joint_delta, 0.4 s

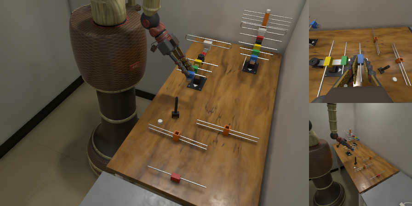R joints -11 6 56 124 -9 -48 -1, 441 115 190, 62 24 -74, 37 -93 0, 19. Torso joints 373. Base. Camera 1010 -637 851, -53 51 -68, 69 72 0

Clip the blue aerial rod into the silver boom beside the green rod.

R497513510488507494495490 B500500500
